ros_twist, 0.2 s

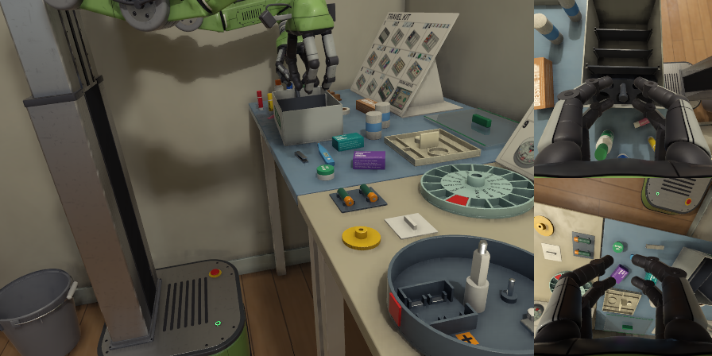R 434 -339 997, 0 0 -100, -22 97 0, 24, tips 18 -20 147, 18 20 147, -18 20 147, -18 -19 146. L 499 95 927, -4 -57 -82, -100 8 0, 29, tips 19 23 147, 18 -23 147, -18 -22 147, -18 23 147. Base. Camera 246 -1069 1147, 10 91 -41, 98 -16 -11

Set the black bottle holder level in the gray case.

right_twist: {linear: {x: 0.000, y: 0.000, z: 0.000}, angular: {x: 0.00, y: 0.00, z: 0.00}}
right_gripper: {position: 0.025}
right_thumb: {thumb_x: 0.000, thumb_y: 0.000, thumb_z: 0.000}
right_index: {index_x: 0.000, index_y: 0.000, index_z: 0.000}
right_middle: {middle_x: 0.000, middle_y: 0.000, middle_z: 0.000}
right_ring: {ring_x: 0.000, ring_y: 0.000, ring_z: 0.000}
left_twist: {linear: {x: -0.005, y: -0.050, z: -0.073}, angular: {x: 0.00, y: 0.00, z: 0.00}}
left_gripper: {position: 0.029}
left_thumb: {thumb_x: 0.000, thumb_y: 0.000, thumb_z: 0.000}
left_index: {index_x: 0.000, index_y: 0.000, index_z: 0.000}
left_middle: {middle_x: 0.000, middle_y: 0.000, middle_z: 0.000}
left_ring: {ring_x: 0.000, ring_y: 0.000, ring_z: 0.000}
cmd_vel: {linear: {x: 0.000, y: 0.000}, angular: {z: 0.00}}
